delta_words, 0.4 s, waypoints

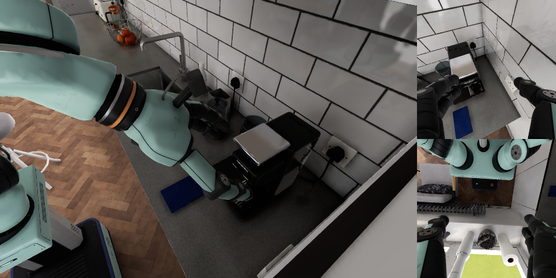R -565 146 -79, 0 100 0, 83 0 55, 152, tips 0 -92 177, 15 90 178, -15 90 178. L 34 270 215, 69 70 17, 24 0 -97, 115, tips 0 70 177, 15 -68 179, -15 -68 178. Camera 678, 0 73 69, 100 -1 0

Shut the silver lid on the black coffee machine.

R right 1 L left 3 up 1 near 2 tipaway 0 open 1t500500500i500500500m500499500
